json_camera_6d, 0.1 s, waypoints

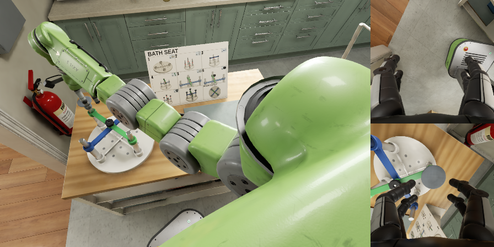R -388 -109 716, -7 47 88, -61 -72 33, 67, tips 18 -41 147, 18 42 147, -18 41 146, -18 -41 146. L -444 701 617, 0 54 84, 67 -62 40, 126, tips 18 74 147, 18 -74 147, -18 -74 147, -18 74 147. Base. Head -40 57. Camera 1633, 0 -54 -84
{"right": {"position": [-0.388, -0.109, 0.716], "rotation": [-0.788, 0.516, -0.335, -0.612, -0.718, 0.332], "gripper": 0.067, "thumb": [0.018, -0.041, 0.147], "index": [0.018, 0.042, 0.147], "middle": [-0.018, 0.041, 0.146], "ring": [-0.018, -0.041, 0.146]}, "left": {"position": [-0.444, 0.701, 0.617], "rotation": [-0.742, -0.564, 0.362, 0.671, -0.624, 0.402], "gripper": 0.126, "thumb": [0.018, 0.074, 0.147], "index": [0.018, -0.074, 0.147], "middle": [-0.018, -0.074, 0.147], "ring": [-0.018, 0.074, 0.147]}, "base": [0.000, 0.000, 0.000], "head": [-0.700, 1.001]}

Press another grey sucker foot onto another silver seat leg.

{"right": {"position": [-0.327, -0.126, 0.707], "rotation": [-0.790, 0.516, -0.331, -0.609, -0.723, 0.327], "gripper": 0.067, "thumb": [0.018, -0.041, 0.147], "index": [0.018, 0.041, 0.147], "middle": [-0.018, 0.042, 0.146], "ring": [-0.018, -0.042, 0.146]}, "left": {"position": [-0.443, 0.701, 0.617], "rotation": [-0.742, -0.565, 0.362, 0.671, -0.623, 0.402], "gripper": 0.126, "thumb": [0.018, 0.074, 0.147], "index": [0.018, -0.074, 0.147], "middle": [-0.018, -0.074, 0.147], "ring": [-0.018, 0.074, 0.147]}, "base": [0.000, 0.000, 0.000], "head": [-0.696, 1.000]}
